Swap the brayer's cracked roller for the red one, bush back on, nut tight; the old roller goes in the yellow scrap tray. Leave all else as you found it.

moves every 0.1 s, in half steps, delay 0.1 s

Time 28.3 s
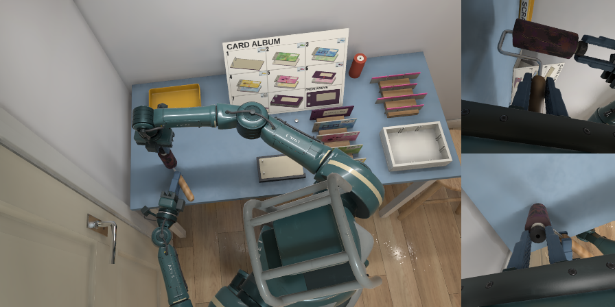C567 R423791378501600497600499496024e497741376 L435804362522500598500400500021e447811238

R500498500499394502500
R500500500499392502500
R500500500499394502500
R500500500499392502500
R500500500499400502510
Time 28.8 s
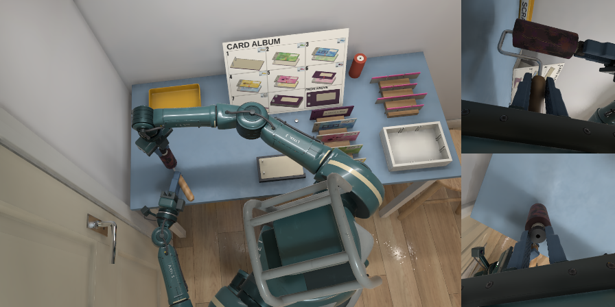C567 R423791378501600497555502584024e497741376 L434804362522500598500400500021e447811238

R500500500499440502509
hold
hold
R501500498500500500500
hold
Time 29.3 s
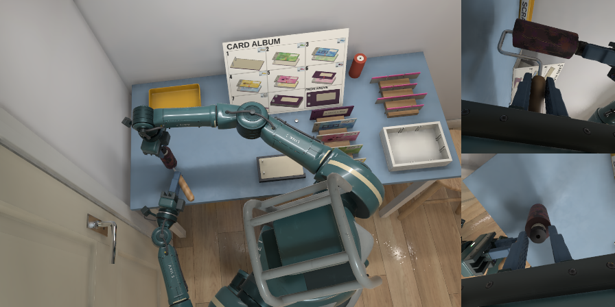C567 R423791378501600497520503598033e497741376 L435804362522500598500400500021e447811238

hold
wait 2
R502498501501546498500
R502498501501592498500
R500500500501606498500
R500500500501606498500
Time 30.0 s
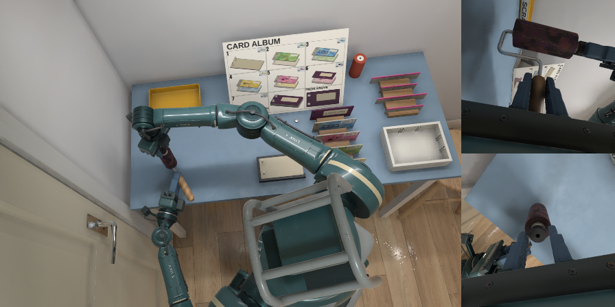C567 R423790378501600497552502585033e497741376 L435804362522500598500400500021e447811238

R500500500502608496500
R500500500502608496500
R500500500501608498500
R500500500503608499500
R500500500501608498500
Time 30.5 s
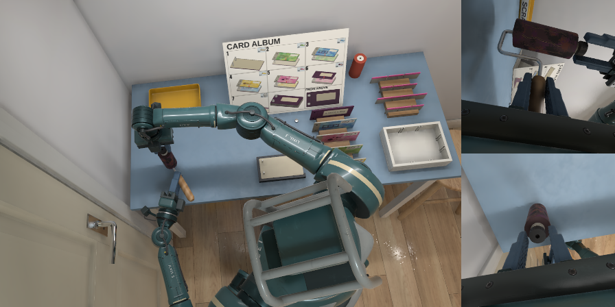C567 R423790378501600497600499500033e497741376 L435804362522500598500400500021e447811238

R500500500501606498500
R500500500502608496500
R500500500502608496500
R500498500503608499500
R500498500503606499500
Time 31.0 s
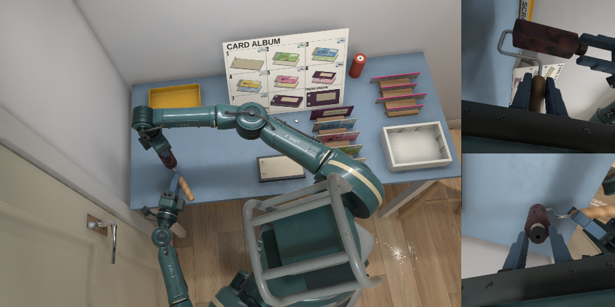C567 R423791378502600497550496414033e497741376 L435804362522500598500400500021e447811238

R500500500501606498500
R501500498501606498500
R500500500502608496500
R500500500502608496500e495508496
R500500500501606498500
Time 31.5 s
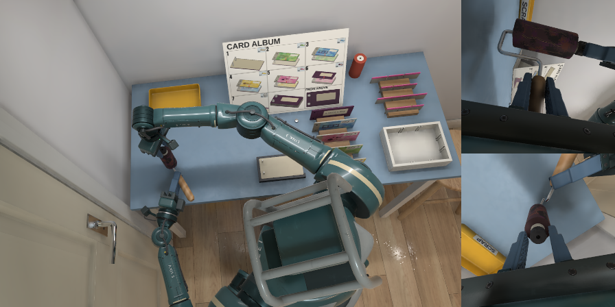C567 R423790378501600497452498412033e497740376 L435804362522500598500400500021e447811238

R500500500501606498500
R500500500503608497500
R501498498503608497500
R501498498501606498500
R500500500501606498500
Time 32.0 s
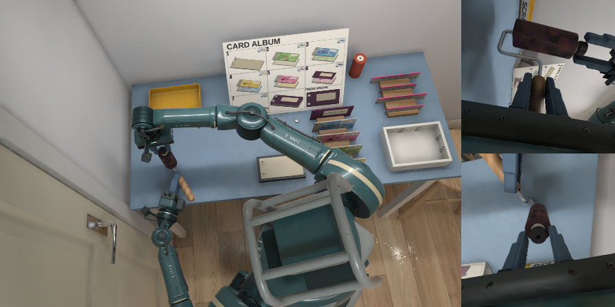C567 R423791378501600497400501496033e497742376 L435804362522500598500400500021e447811238

R500500500501608498500
R500500500502606496500
R502500501502608496500
R500500500501600498467
R500500500500562500500
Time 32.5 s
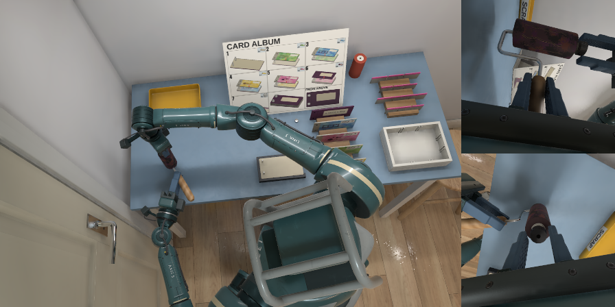C567 R423790378502600497445503584033e497742376 L435804362522500598500400500021e447811238

R500500500500522500500
hold
hold
hold
hold
R501500498500454500500
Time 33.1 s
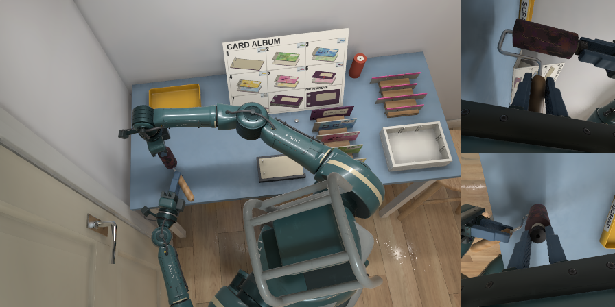C567 R423790378501600497471503596024e497742376 L435804362522500598500400500021e447811238

R501500498499408502500
R500500500499392502500
R500500500499392502500
R500500500499394502500
R500500500499392502500
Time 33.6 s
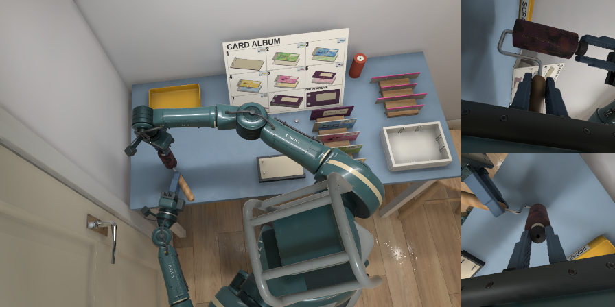C567 R423790378501600497408502540024e497741376 L435804362522500598500400500021e448811238

R500500500499392502500
R501500498498392504500
R503500499499394502500
R502500501497394501500 L500498500
R500500500497392501500
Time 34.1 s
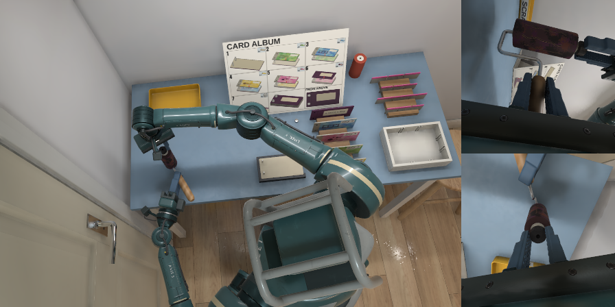C567 R423790378501600497419499442024e497741376 L435804362522500598500400500021e448811238

R500500500499392502500
R501500498499392502500
R502500501499394502500
R502500501497394501500
R500500500497392501500
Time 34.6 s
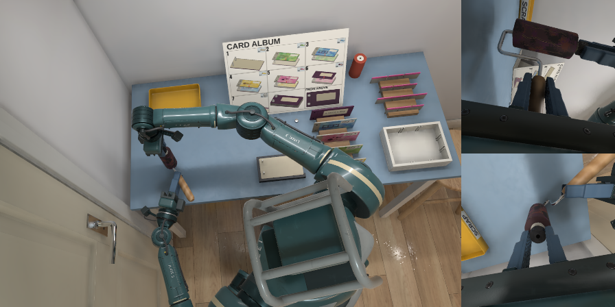C567 R423790378501600497508497400024e497741376 L435804362522500598500400500021e448811238

R500500500499392502500
R501500498499392502500
R502500501499394502500
R502500501497392501500
R502500501497392501500
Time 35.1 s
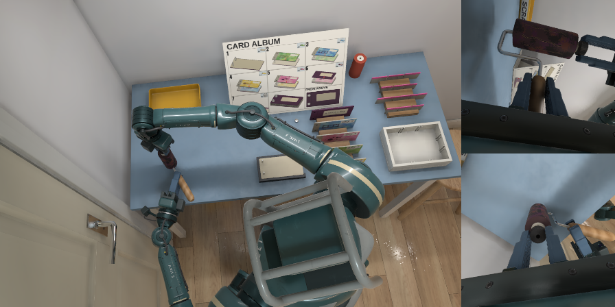C567 R423790378501600497590498456024e497741376 L435804362522500598500400500021e447811238

R500500500499394502500
R501500498499392502500
R500500500499392502500
R502500501499392502500
R502500501499392502500
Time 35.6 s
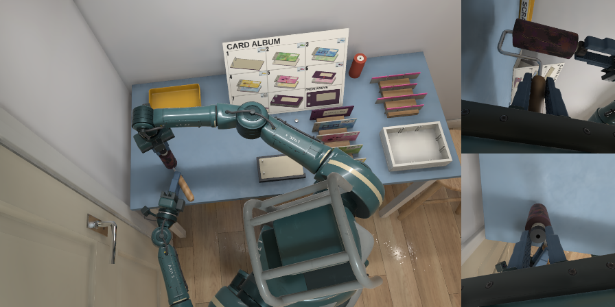C567 R423790378501600497584501555024e497741376 L435804362522500598500400500021e447811238

R500500500499392502500
R500500500499400502510
R501500498500438500500
hold
R500498500
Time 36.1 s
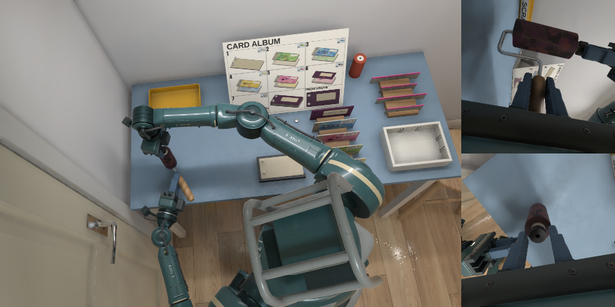C567 R423790378501600497520503598034e497741376 L434804362522500598500400500021e447811238

hold
R500500500
hold
R500500500500508500500
R500500500500546500500
R500500500501586498500
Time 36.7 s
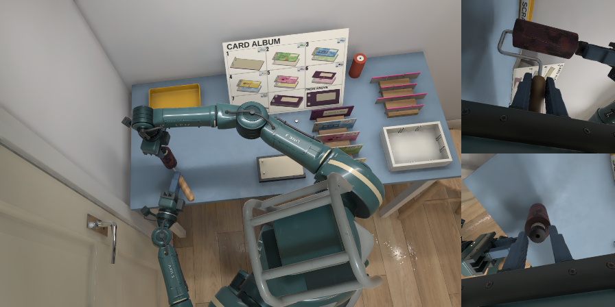C567 R423790378501600497522503597034e497740376 L434804362522500598500400500021e447811238

R501500498501604498500
R501500498501606498500
R500500500501606498500
R500500500502608496500
R500500500502608496500
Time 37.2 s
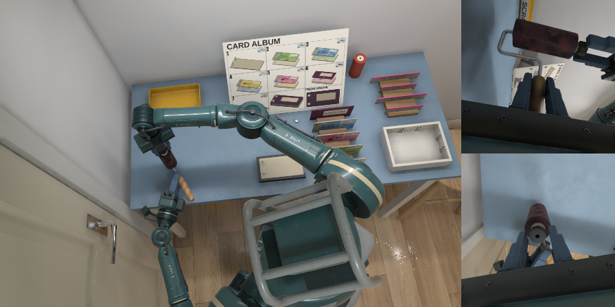C567 R423790378501600497592500540034e497740376 L434804362522500598500400500021e447811238

R500498500501608498500
R500498500503606499500
R500500500503606499500
R500500500501608498500
R502500501501606498500
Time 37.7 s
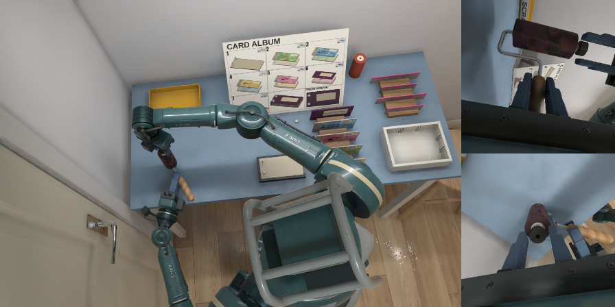C567 R423790378501600497581498441034e497740376 L434804362522500598500400500021e447811238

R500500500502608496500
R500500500502608496500
R501500498501606498500e499508502
R500500500503606499500
R500500500502608496500
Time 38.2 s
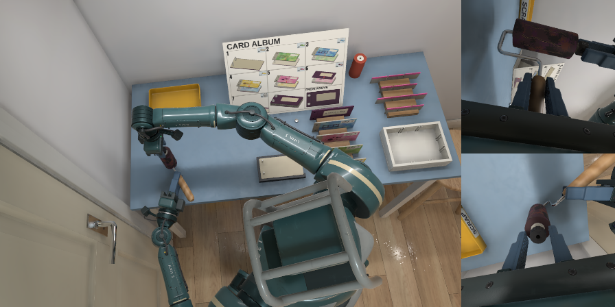C567 R423790378501600497491497400034e497741376 L434804362522500598500400500021e447811238

R500498500502608496500
R500500500503606499500
R500500500503606499500
R500500500501608498500
R501500498502608496500
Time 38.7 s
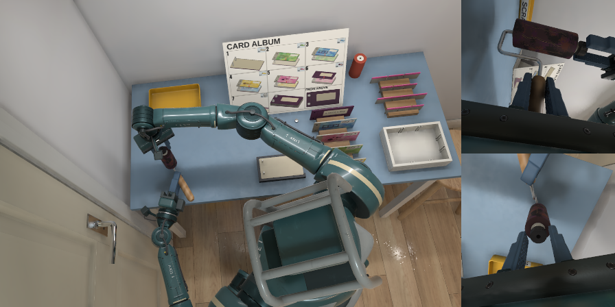C567 R423790378501600497410500456034e497741376 L434804362522500598500400500021e447811238

R501500498502606496500
R500500500501608498500
R500500500501608498500
R502500501501606498500
R500500500502608496500
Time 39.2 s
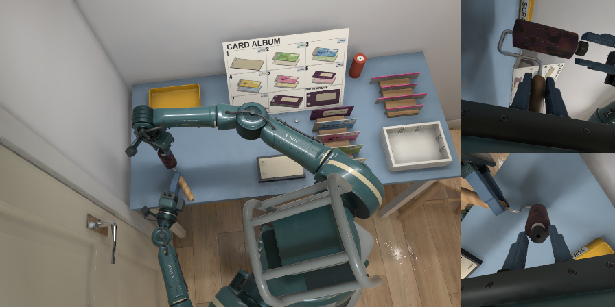C567 R423790378501600497416503555034e497741376 L434804362522500598500400500021e447811238

R500500500502600496466
R500500500501562498500
hold
R500500500500504500500
hold
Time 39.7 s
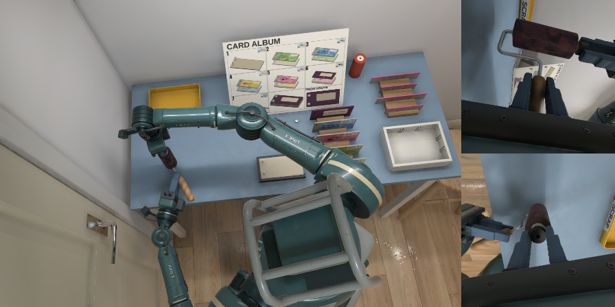C567 R423790378501600497470504595024e497741376 L435804362522500598500400500021e447811238

hold
hold
hold
R501498498499454502500
R501498498499408502500
R502500501499394502500
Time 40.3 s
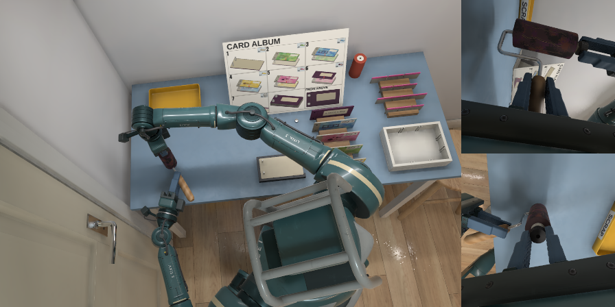C567 R423790378501600497448503586024e497741376 L435804362522500598500400500021e447811238

R500500500498392504500
R500500500497392503500
R500500500499394502500
R501498498499392502500
R503498499497392501500
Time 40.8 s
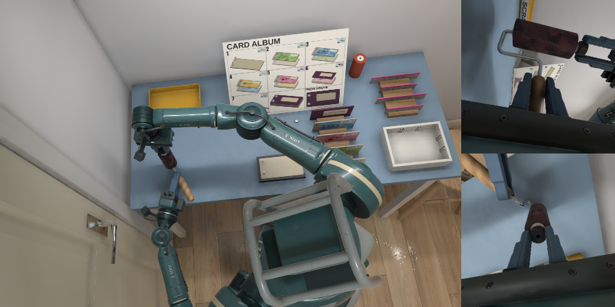C567 R423790378501600497400501500024e497741376 L434804362522500598500400500021e447811238

R500500500497392501500
R500500500497392501500
R501500498498392504500
R503498499498392504500
R502500501497392501500
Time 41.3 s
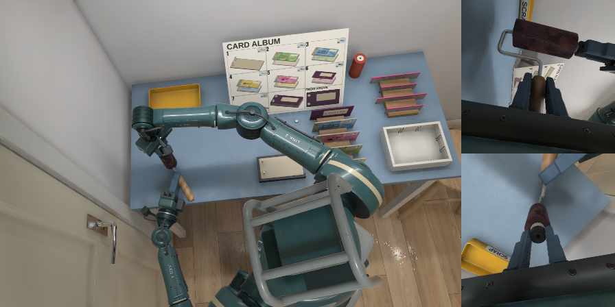C567 R423790378501600497449498414024e497741376 L435804362522500598500400500021e447811238

R500500500497392501500
R500500500499394502500
R503498499499394502500
R502498501499392502500
R500500500497392501500
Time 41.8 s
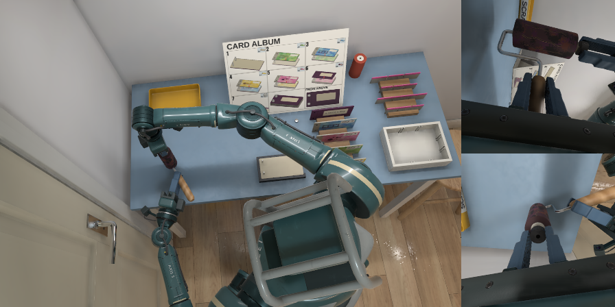C567 R423790378501600497548497412024e497741376 L435804362522500598500400500021e447811238

R500500500497394501500
R501500498499392502500
R503500499499392502500
R502500501499394502500
R500500500499394502500
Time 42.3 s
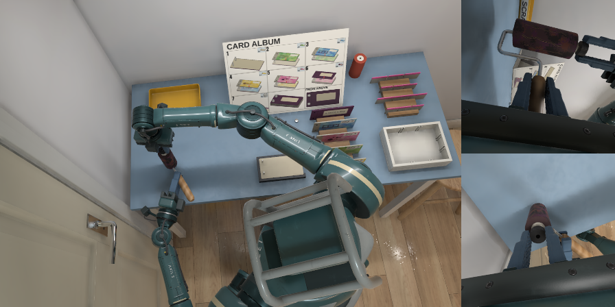C567 R423790378501600497600499496024e497741376 L435804362522500598500400500021e447811238

R500500500499392502500
R500498500499392502500
R502500501499394502500
R500500500499394502500
R500500500499400502510
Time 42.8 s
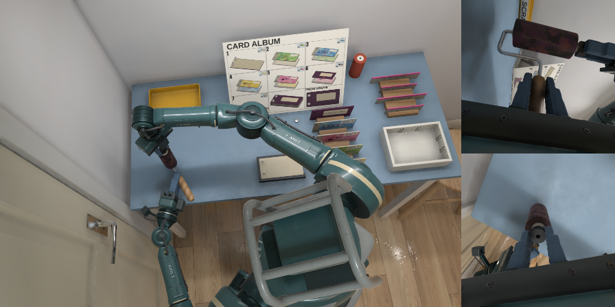C567 R423790378501600497555502584024e497741376 L435804362522500598500400500021e447811238

R500500500500438500500
R500500500500480500500
hold
hold
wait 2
R501498498501546498500
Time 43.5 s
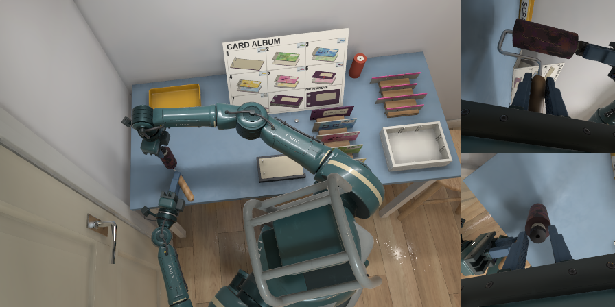C567 R423790378501600497520503598034e497741376 L434804362522500598500400500021e447811238

R501498498501592498500
R500500500503604499500
R501500503503606499500
R502500501501608498500
R500500500501608498500
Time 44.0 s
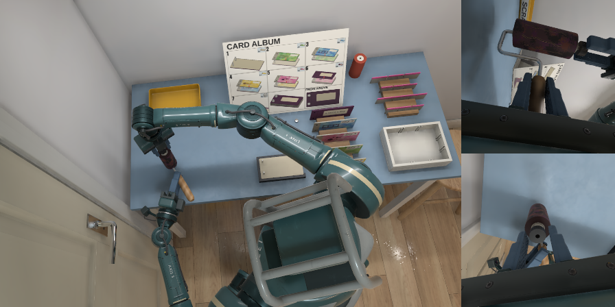C567 R423790378501600497587501549034e497740376 L434804362522500598500400500021e447811238

R500500500502606496500
R500500500502606496500
R500500500501606498500
R500500500501606498500
R500500500501608498500
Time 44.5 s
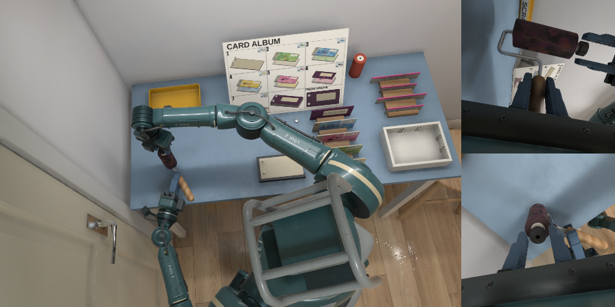C567 R423790378501600497587497450034e497740376 L434804362522500598500400500021e447811238

R501500498503608499500
R501500498503608497500
R500498500502608496500
R500498500501606498500
R500500500503606499500
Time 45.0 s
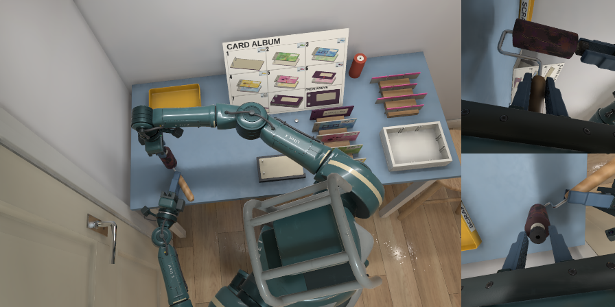C567 R423790378502600497502497400034e497740376 L434804362522500598500400500021e447811238

R500500500501608498500
R500500500501608498500e496508500
R500500500502606496500
R501500498502608496500
R500500500503608499500
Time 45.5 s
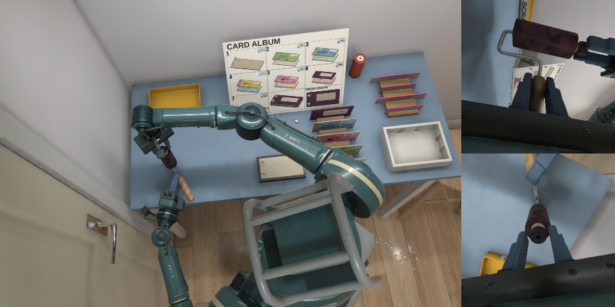C567 R423790378502600497415500447034e497741376 L435804362522500598500400500021e448810238

R500500500503606499500
R500500500501606498500
R500500500502606496500
R500500500502608496500
R500498500501608498500
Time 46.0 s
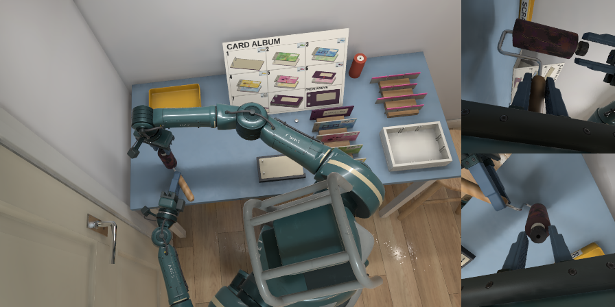C567 R423790378502600497411503546034e497741376 L434804362522500598500400500021e448810238

R500498500501606498500
R502500501501598498467
R501500498501562498500
R500500500500522500500
hold
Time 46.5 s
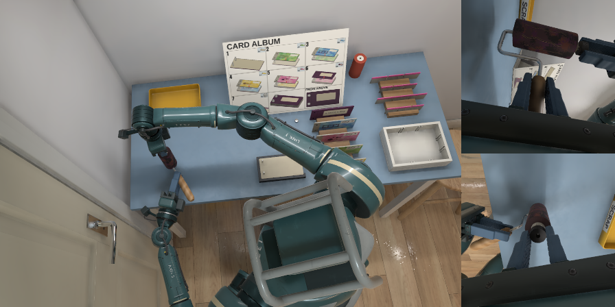C567 R423790378501600497470504595024e497741376 L434804362522500598500400500021e448810238

hold
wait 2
R501500498500454500500
R501500498499408502500
R500500500499396502500
R500500500499394502500
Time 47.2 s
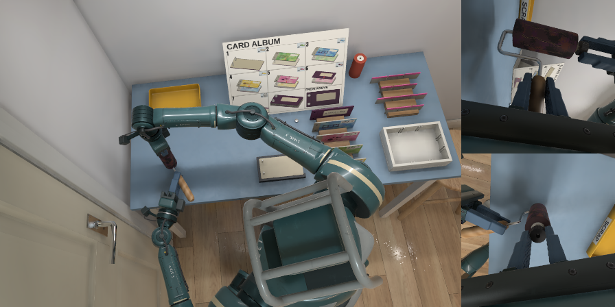C567 R423790378501600497440503580024e497741376 L434804362522500598500400500021e448811238

R500500500499392502500
R501500498499394502500
R501500498499394502500
R501500498497392501500
R501500498497394501500
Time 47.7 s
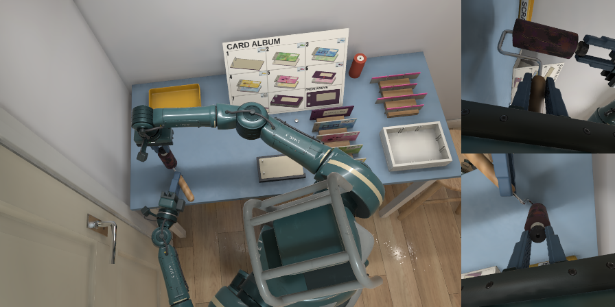C567 R423790378501600497400501490024e497741376 L435804362522500598500400500021e448811238

R501500498499392502500
R503500499499392502500
R502500501497394501500
R500500500497394501500
R501500498499392502500
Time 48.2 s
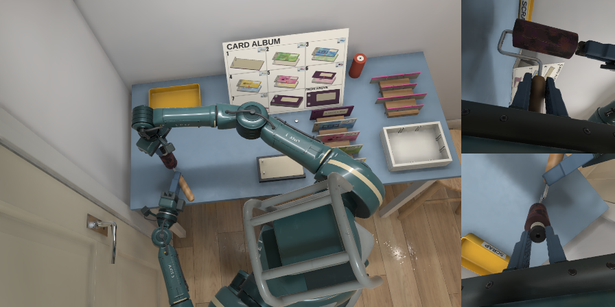C567 R423790378501600497457498410024e497741376 L435804362522500598500400500021e448811238

R503500499499392502500
R502500501497394501500
R502500501497394501500
R500500500499394502500
R502500501499394502500
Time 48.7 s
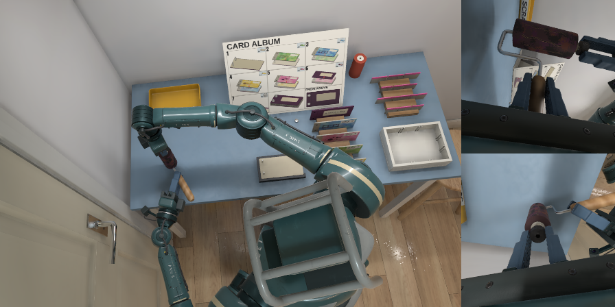C567 R423790378501600497555497417024e497740376 L435804362522500598500400500021e448810238

R502500501499392502500
R502500501499394502500
R500500500499394502500
R500500500499392502500
R500500500499394502500
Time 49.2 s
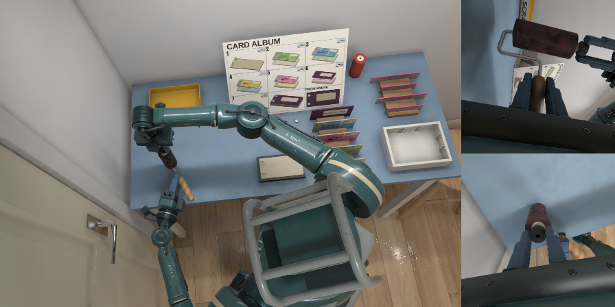C567 R423790378501600497600499504024e497740376 L435804362522500598500400500021e447810238

R502500501499394502500
R500500500499392502500
R500500500499392502500
R500498500499402502500
R500496500499440502500
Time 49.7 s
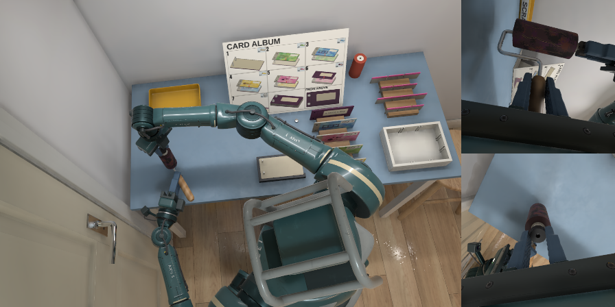C567 R423790378501600497548502588024e497740376 L434804362522500598500400500021e447810238

R500494500500478500500
hold
hold
hold
R511486509
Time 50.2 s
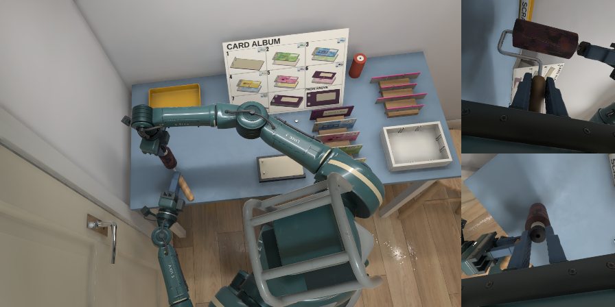C567 R423789378501600497522503597024e497740376 L434804362522500598500400500021e448810238

R525474522500502500500
R546482540
R560498552500504500500
R567522557
R564542554500502500500
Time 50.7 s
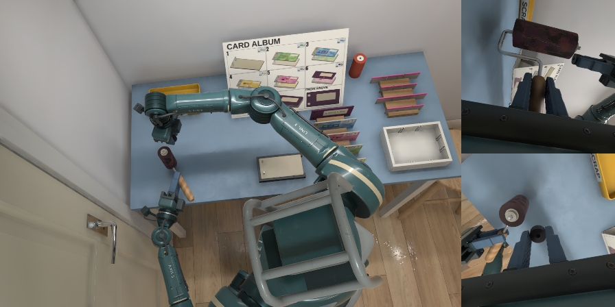C567 R434786387501600498525502597024e506739387 L435804362522500598500400500021e448810238

R557562549502502501500
R551574544502504501500
R539582535
R532590527500502500500
R524592521502502501500
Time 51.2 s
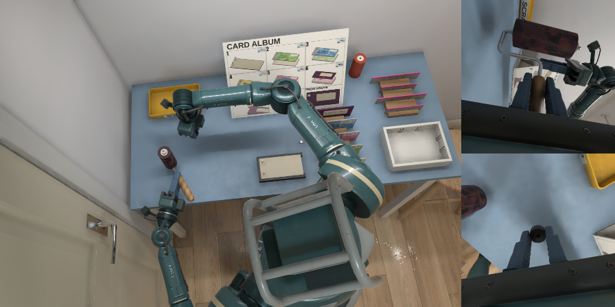C567 R448806399500600499527501596024e522748399 L435804362522500598500400500021e448810238

R518590514502504501500
R509578508
R505564504
R504546502
R502530501
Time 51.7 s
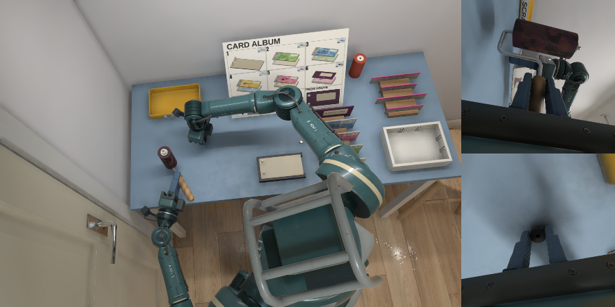C567 R452828402500600499529501596024e525758399 L434804362522500598500400500021e448810238

R500514500502502501500
hold
hold
hold
R500514500501500498512
hold
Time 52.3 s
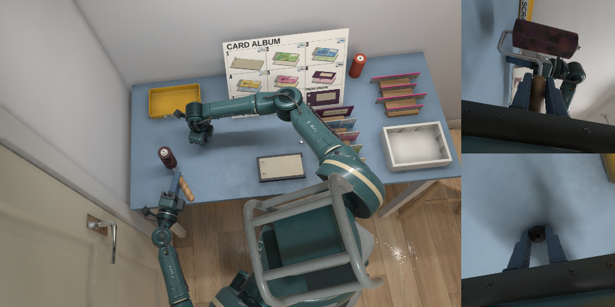C567 R452829402499600500530500596024e525759399 L435804362522500598500400500021e448810238

hold
hold
R498502495
R496478494499500502500
R494450493499500506500
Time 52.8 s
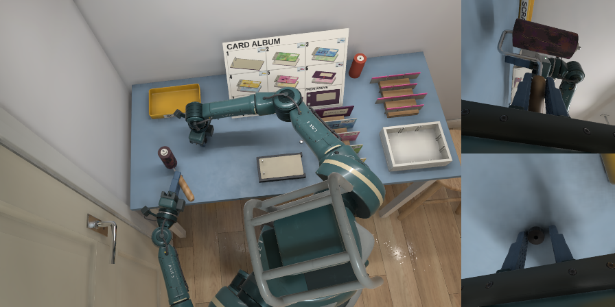C567 R452830403500600501530499596036e525760398 L435804362522500598500400500021e448810238

R493422497502500510500
R490410493502500510500
R484406487502500510500
R478408480502500512500
R471414472502500512500
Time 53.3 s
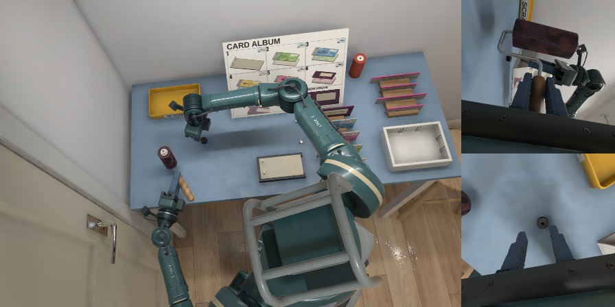C567 R449809401492600502529501596036e528751401 L434804362522500598500400500021e448810238

R462418466502500512500
R455428459503500512500
R448438449503500512500
R442456442502500512500
R440472443502500512500
